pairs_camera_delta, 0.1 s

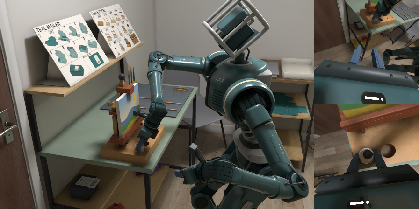R -78 188 1512, -39 78 49, 30 -39 87, 40. L 88 232 1151, -47 17 87, 83 -23 50, 32. Base. Camera 835, -3 -92 -39

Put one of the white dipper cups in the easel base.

R: position x=+0 y=+6 z=+2 grip=-10 | L: position x=+0 y=+0 z=+0 | base forward=+0 left=+0 turn_left=+0.0
